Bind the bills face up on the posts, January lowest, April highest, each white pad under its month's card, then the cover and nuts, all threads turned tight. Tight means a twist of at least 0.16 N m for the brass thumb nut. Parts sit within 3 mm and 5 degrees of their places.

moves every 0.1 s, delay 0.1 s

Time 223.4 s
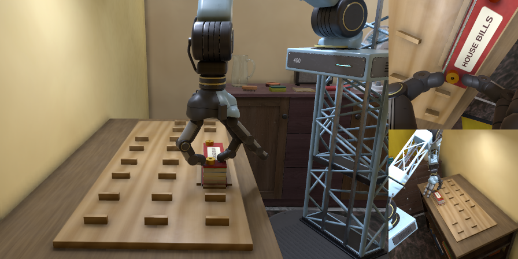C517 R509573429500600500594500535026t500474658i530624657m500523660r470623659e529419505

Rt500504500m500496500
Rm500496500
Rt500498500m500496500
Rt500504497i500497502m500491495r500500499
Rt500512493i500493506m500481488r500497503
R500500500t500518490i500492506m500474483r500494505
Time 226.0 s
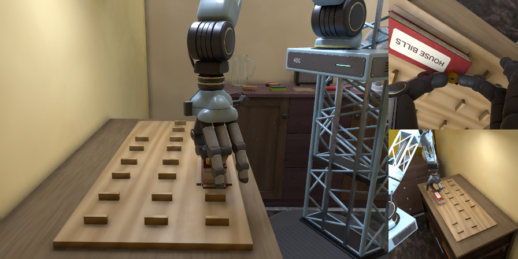C517 R508573429500600500541500409014t500479657i530595676m500517659r470595676e544412488

R501501500501537500500
R500501500501542500500
R500500500500538501500
R500500500500531501500
R500501500500524500500
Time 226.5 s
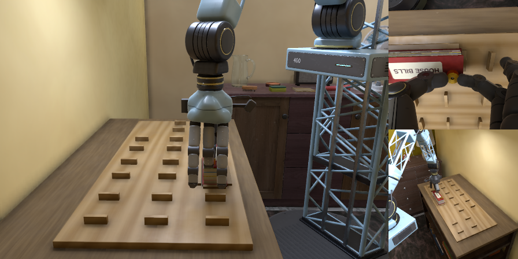C517 R508573429500600500480500402014t500479657i530595676m500517659r470595676e551411482

R500501500500517500500
R501500500500509500500
hold
hold
R500501500500521501500
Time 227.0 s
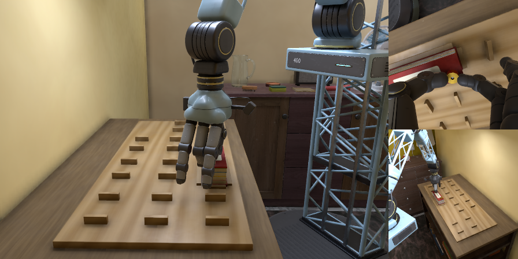C517 R508573429500600500461500408014t500479657i530595676m500517659r470595676e552411481

R500501500501537501500
R500501500501529500500
R500501500500512500500
hold
hold
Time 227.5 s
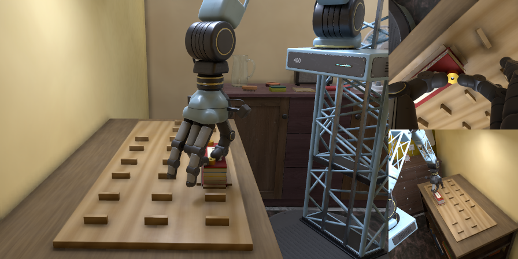C517 R508573430500600500431500427015t500479657i530595676m500517660r470595676e556411477

Rt500513493m500479487
R501501499500500500500t500505498m500492497
Rt500499500m500499500
R501501499500500500500m500501500
R501501500500499500500t500499500
Rt500499500m500501500
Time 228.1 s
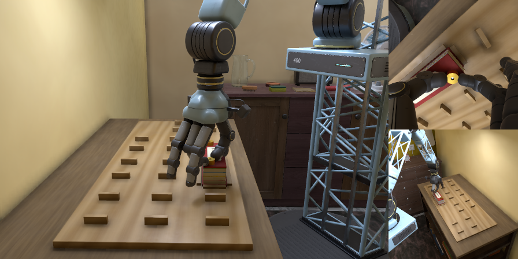C517 R508573429500600500432500427018t500477658i530595676m500519660r470595676e556411477

Rt500497500m500502500
Rt500493501i500510495m500507500r500510495
R500500500t500491501i500517491m500510500r500517491
Rt500495500i500517490m500507500r500517490
Rt500498500i500515490r500516489
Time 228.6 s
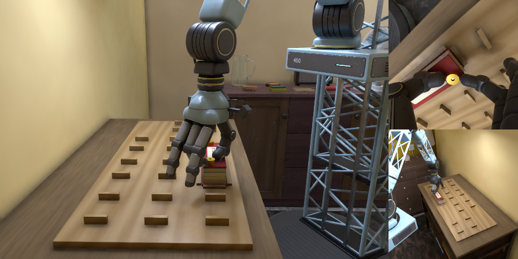C517 R508574429500600500433500426032t500471658i530607670m500527660r470607670e556411477

R500499500i500512491m500500501r500514490
R500495500t500501500i500509493m500499500r500510492
R500489500i500507495r500506495
R500483500
R500477500i500502498
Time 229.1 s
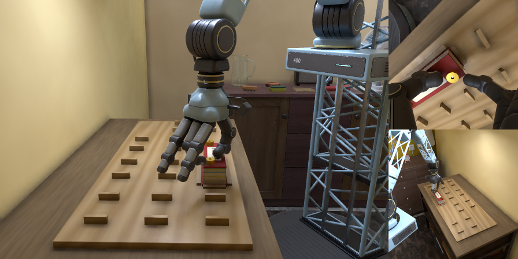C517 R508571429500600500433500426033t500470657i530624658m500527660r470624658e557408478

R500467500
R500457500i500501499
R499453500i500503497e519475514
R499457500i500503497
R500469500i500504496
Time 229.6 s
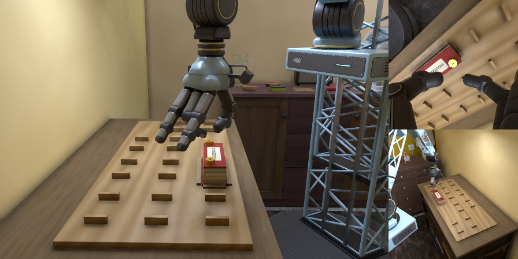C517 R508551429500600500433499426033t500471658i530621660m500527660r470625657e566396485

R500481501i500503497
R500491500
hold
Ri500503497
hold
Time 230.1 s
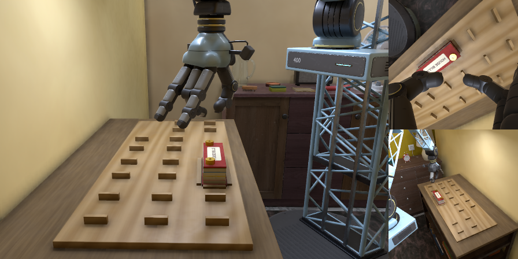C517 R508544429500600500433500426033t500471658i530619662m500527660r470625657e568394487

Ri500503497
Ri500503497
Ri500503497
Ri500503497
hold
Ri500505496
hold
Ri500506495
Ri500505496
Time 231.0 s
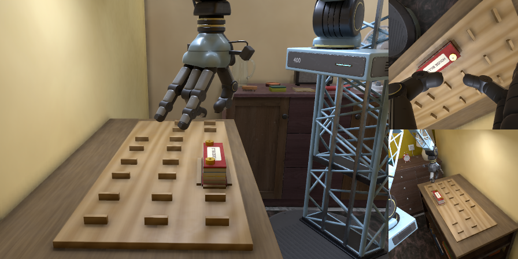C517 R508544429500600500433500426033t500471658i530620662m500527660r470625657e567394487

Ri500505496
hold
hold
Ri500502498
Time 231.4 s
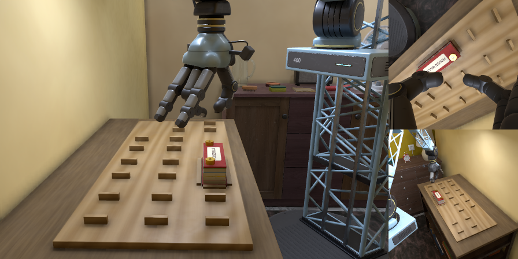C517 R508544429500600500433500426033t500471658i530623658m500527660r470625657e567394487

done
